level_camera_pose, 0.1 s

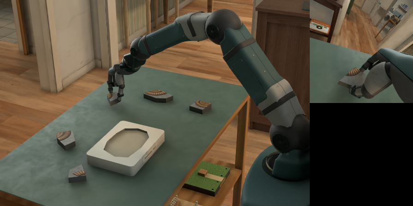R -158 836 1632, -14 99 -9, -55 0 84, 26, tips 15 18 124, 15 73 126, 6 45 63. Base. Camera 882, -1 47 88, 100 2 0
R461709658486599491445500584026t500500500i500500500m500500500 B500500500

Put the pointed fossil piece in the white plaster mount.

R460709658486599491445500583011t500511499i501488498
